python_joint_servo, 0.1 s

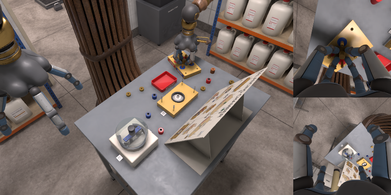R joints 107 106 -84 117 107 -88 -73, 412 -628 372, 0 0 -100, 10 99 0, 195, tips 0 -110 179, 109 0 179, 0 109 179, -109 0 179. L joints 40 85 -120 133 -115 72 74, 429 111 48, 0 0 -100, 92 -40 0, 32, tips 0 26 179, 26 0 179, 0 -26 179, -26 0 179. Torso joints 404. Base. Camera 868 -687 816, -43 46 -78, 76 65 -5
right.servo_j([1.866, 1.852, -1.465, 2.042, 1.867, -1.534, -1.282])
right.gripper.move(0.195)
right.move_thumb(0.000, -0.110, 0.179)
right.move_index(0.109, 0.000, 0.179)
right.move_middle(0.000, 0.109, 0.179)
right.move_ring(-0.109, 0.000, 0.179)
left.servo_j([0.703, 1.492, -2.092, 2.320, -2.001, 1.256, 1.294])
left.gripper.move(0.032)
left.move_thumb(0.000, 0.026, 0.179)
left.move_index(0.026, 0.000, 0.179)
left.move_middle(0.000, -0.026, 0.179)
left.move_ring(-0.026, 0.000, 0.179)
torso.move(0.404)
base.move(0.000, 0.000, 0.000)

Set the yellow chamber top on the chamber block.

left.gripper.move(0.023)
left.move_thumb(0.000, 0.021, 0.179)
left.move_index(0.021, 0.000, 0.179)
left.move_middle(0.000, -0.021, 0.179)
left.move_ring(-0.021, 0.000, 0.179)
